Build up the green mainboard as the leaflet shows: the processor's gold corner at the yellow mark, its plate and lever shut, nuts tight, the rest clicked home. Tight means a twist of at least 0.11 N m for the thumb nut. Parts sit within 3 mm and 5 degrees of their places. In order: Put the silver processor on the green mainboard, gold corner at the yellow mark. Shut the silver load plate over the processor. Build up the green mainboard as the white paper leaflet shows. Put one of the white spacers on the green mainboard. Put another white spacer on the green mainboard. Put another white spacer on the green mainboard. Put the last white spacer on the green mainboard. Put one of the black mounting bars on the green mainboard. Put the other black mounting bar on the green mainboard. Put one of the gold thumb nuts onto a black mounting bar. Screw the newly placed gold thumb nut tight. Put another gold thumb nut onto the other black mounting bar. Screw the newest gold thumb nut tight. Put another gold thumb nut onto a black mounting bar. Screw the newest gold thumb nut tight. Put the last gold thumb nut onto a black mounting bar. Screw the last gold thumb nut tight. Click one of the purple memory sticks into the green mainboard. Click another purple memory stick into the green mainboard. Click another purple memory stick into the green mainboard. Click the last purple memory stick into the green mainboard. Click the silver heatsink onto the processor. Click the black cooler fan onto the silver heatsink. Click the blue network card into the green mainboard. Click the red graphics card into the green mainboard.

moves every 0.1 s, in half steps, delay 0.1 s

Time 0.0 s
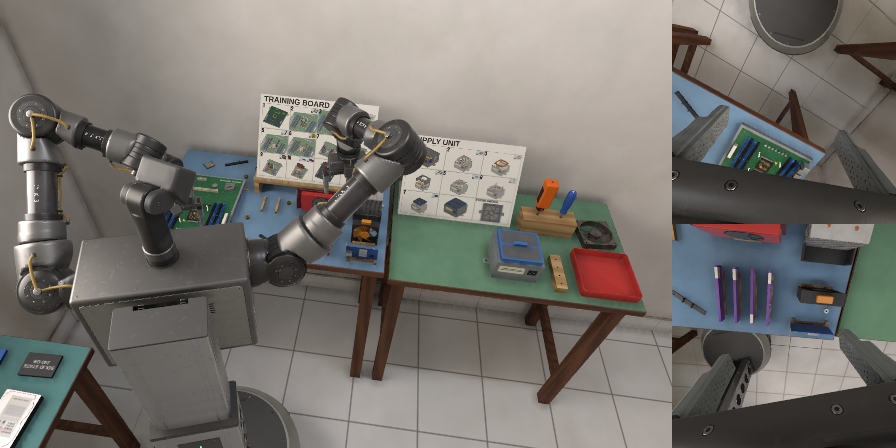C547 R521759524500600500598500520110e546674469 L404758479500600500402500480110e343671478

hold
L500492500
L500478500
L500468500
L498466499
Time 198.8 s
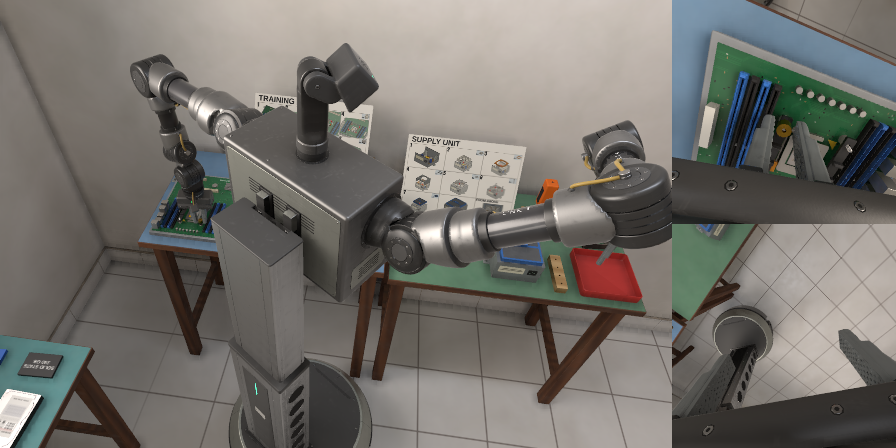C547 R647710428500600500574500433110e617625374 L398816540500600500401500488021e383686557

hold
hold
L500500500500500500500
hold
L500500500500508500495
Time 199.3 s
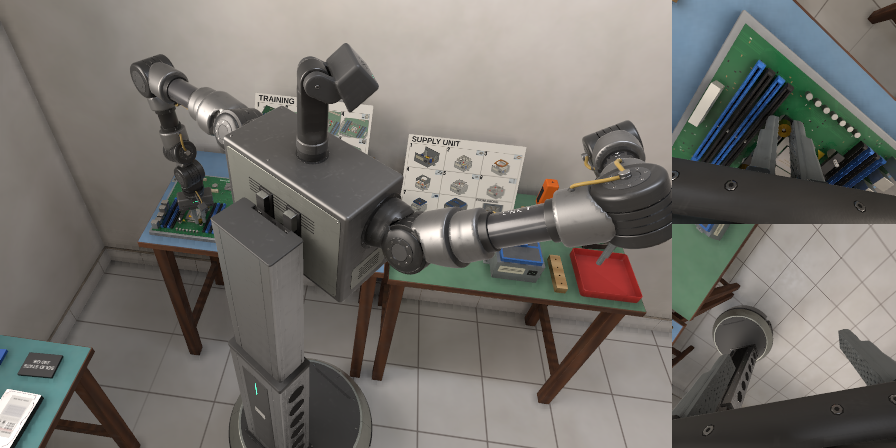C547 R647710428500600500574500433110e617625374 L398816540500600500405500469013e383686557

L500500500500550500500
L500500500500594500500
L500500500500614500500
L500500500500616500500
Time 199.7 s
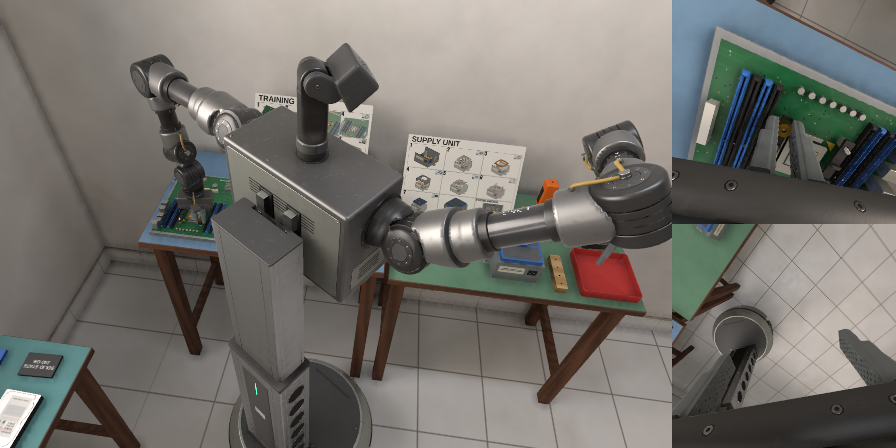C547 R647710428500600500574500433110e617625374 L398816540500600500400500505013e383686557

L500500500500616500500
L500500500500618500500
L500500500500618500500
L500500500500616500500
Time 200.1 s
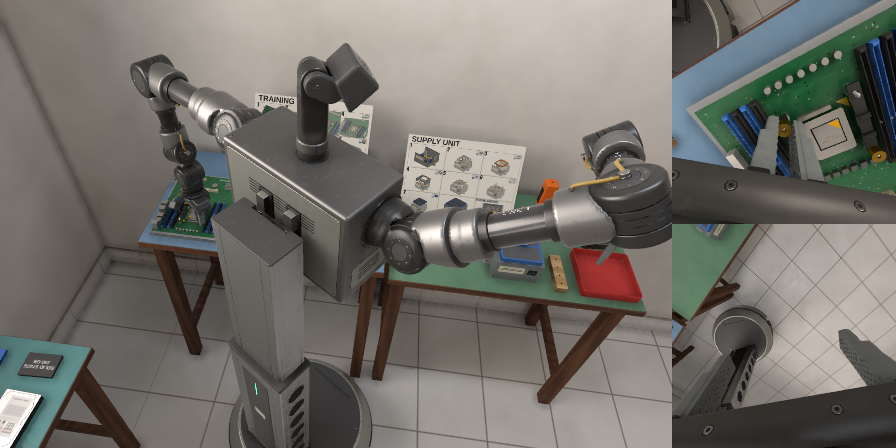C547 R647710428500600500574500433110e617625374 L398816540500600500441500581013e383686557

L500500500500618500500
L500500500500618500500
L500500500500618500500
L500500500500618500500
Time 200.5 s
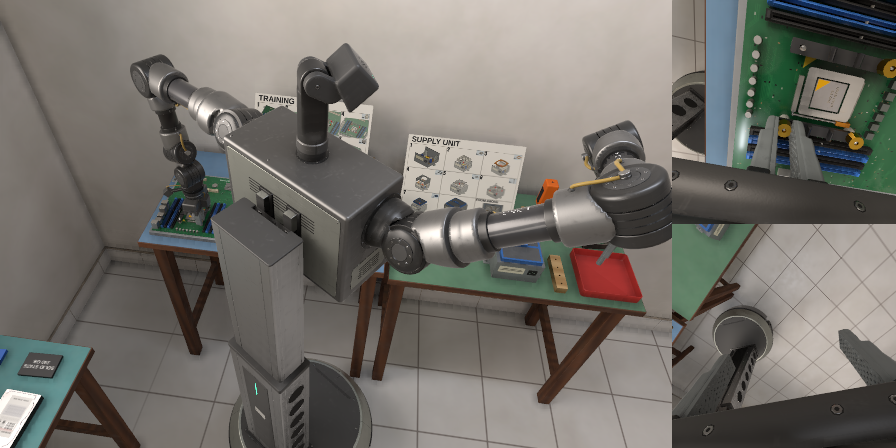C547 R647710428500600500574500433110e617625374 L398816540500600500525500597013e383686557

L500500500500618500500
L500500500500616500500
L500500500500618500500
L500500500500616500500
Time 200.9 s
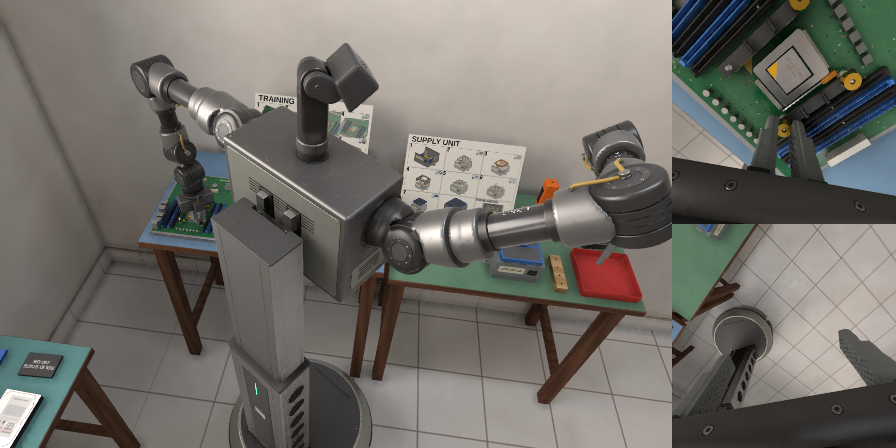C547 R647710428500600500574500433110e617625374 L398816540500600500591500541013e383686557

L500500500500618500500
L500500500500618500500
L500500500500618500500
L500500500498618499500
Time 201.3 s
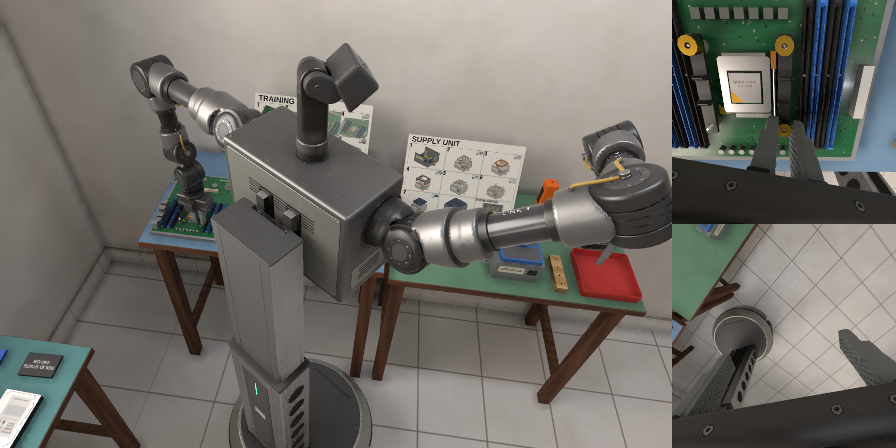C547 R647710428500600500574500433110e617625374 L398816540500600500590500456013e383687557

L500500500498616499500
L500500500500618500500
L500500500500618500500
L500500500500608500510
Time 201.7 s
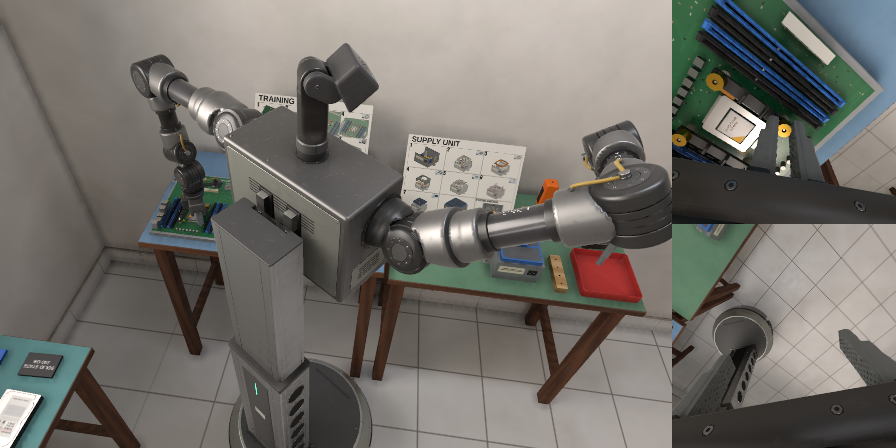C547 R647710428500600500574500433110e617625374 L398816540500600500521500402013e383686557

L500500500500570500508
hold
L500500500500504500500
L500500500500492500500
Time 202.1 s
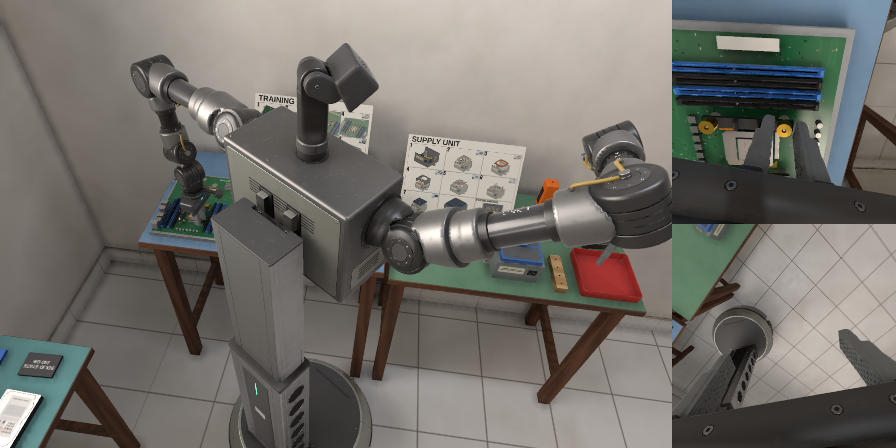C547 R647710428500600500574500433110e617625374 L398816540500600500469500405021e383687557

L500500500500450500500
L500500500500406500500
L500500500500386500500
L500500500500382500500
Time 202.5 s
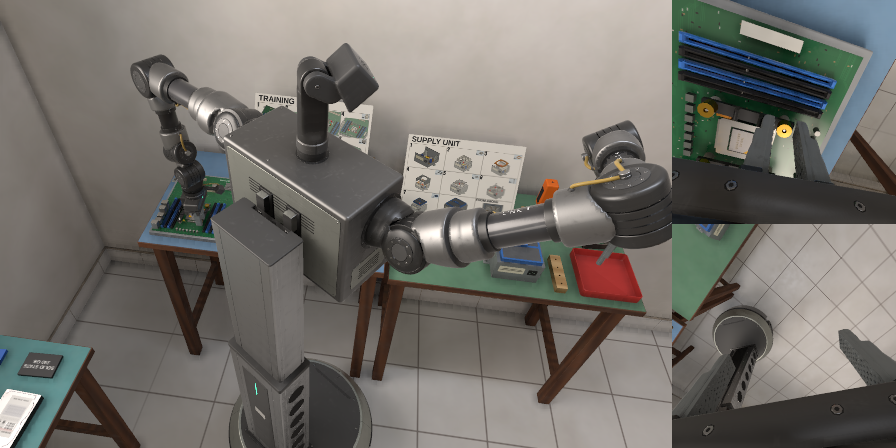C547 R647710428500600500574500433110e617625374 L398816540500600500505500400021e383687557

L500500500500382500500
L500500500500382500500
L500498500500382500500
L500498500500382500500
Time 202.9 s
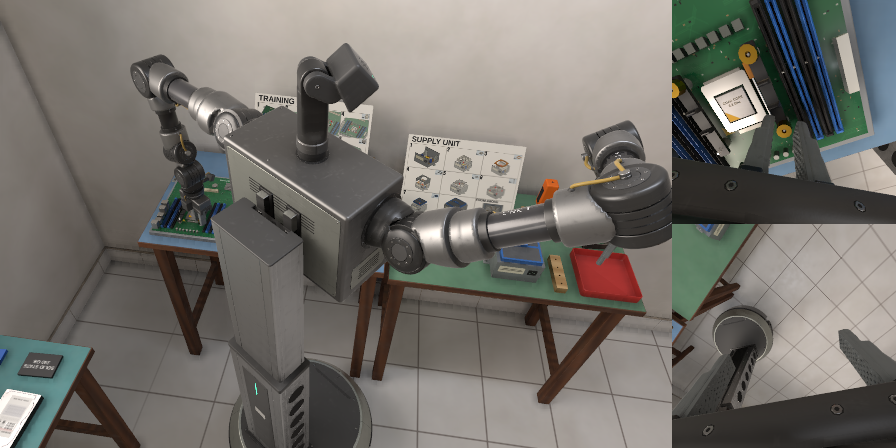C547 R647710428500600500574500433110e617625374 L398816540500600500581500441021e383687557

L500500500502382501500
L500500500502382501500
L500500500500384500500
L500500500500382500500
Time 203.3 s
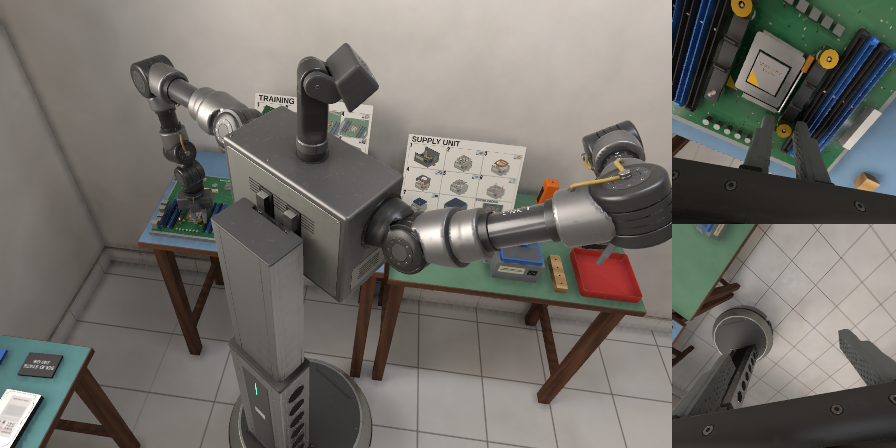C547 R647710428500600500574500433110e617625374 L398816540500600500597500526021e383686557

L500500500500382500500
L501500498500384500500
L500500500500384500500
L500500500500384500500
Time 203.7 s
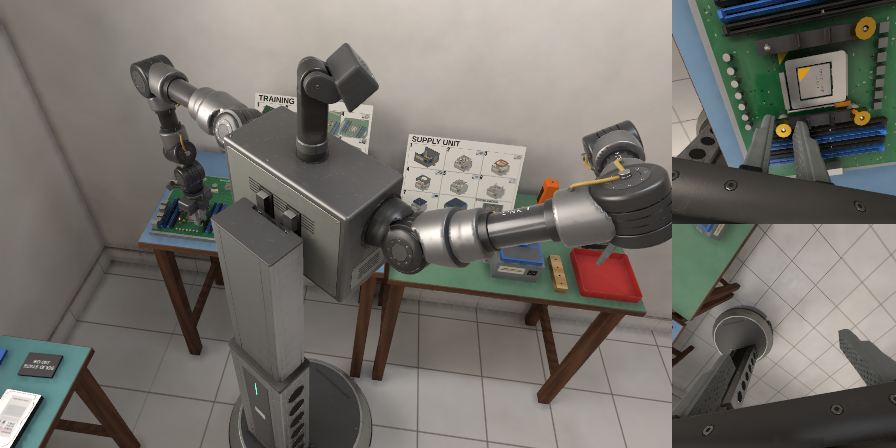C547 R647710428500600500574500433110e617625374 L398816540500600500541500591021e383687557

L500500500500382500500
L500500500500382500500
L500500500500382500500
L500500500500382500500
